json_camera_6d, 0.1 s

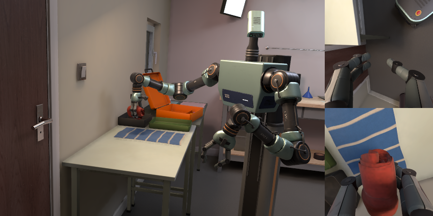R -161 46 1861, -2 98 17, -49 14 -86, 11, tips 0 -14 146, 12 13 147, -12 13 147. L 202 223 1215, -42 84 34, 85 49 -17, 36, tips 0 27 145, 12 -26 146, -12 -26 147. Base. Camera 538, 5 -98 -19
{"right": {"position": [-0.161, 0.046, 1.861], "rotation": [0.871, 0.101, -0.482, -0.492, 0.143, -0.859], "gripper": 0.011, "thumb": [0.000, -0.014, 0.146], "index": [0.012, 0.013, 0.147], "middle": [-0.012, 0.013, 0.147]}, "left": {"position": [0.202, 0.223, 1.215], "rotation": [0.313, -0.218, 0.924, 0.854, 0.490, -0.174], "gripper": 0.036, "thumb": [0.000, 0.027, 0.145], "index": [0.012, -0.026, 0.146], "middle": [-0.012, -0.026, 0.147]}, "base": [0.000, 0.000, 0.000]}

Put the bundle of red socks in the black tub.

{"right": {"position": [-0.168, 0.034, 1.919], "rotation": [0.852, 0.092, -0.515, -0.522, 0.187, -0.832], "gripper": 0.000, "thumb": [0.000, -0.012, 0.145], "index": [0.012, 0.012, 0.146], "middle": [-0.012, 0.011, 0.147]}, "left": {"position": [0.202, 0.223, 1.215], "rotation": [0.313, -0.218, 0.924, 0.854, 0.490, -0.173], "gripper": 0.036, "thumb": [0.000, 0.027, 0.146], "index": [0.012, -0.026, 0.146], "middle": [-0.012, -0.026, 0.147]}, "base": [0.000, 0.000, 0.000]}
